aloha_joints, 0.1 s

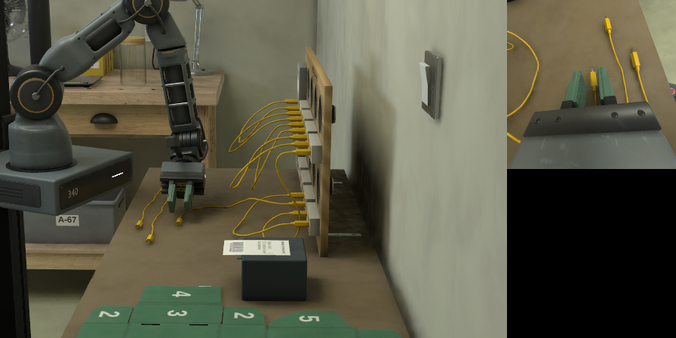R joints -35 45 126 -72 62 -10, 394 43 42, 32 -80 -51, -92 -38 1, 23. Torso joints 504. Base. Camera 1282 -1488 568, -41 88 -25, 91 42 1
[-0.612, 0.779, 2.204, -1.258, 1.075, -0.183, 0.24, 0.504, 0.000, 0.000, 0.000]

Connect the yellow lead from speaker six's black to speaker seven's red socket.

[-0.584, 0.826, 2.191, -1.305, 1.060, -0.146, 0.24, 0.504, 0.000, 0.000, 0.000]
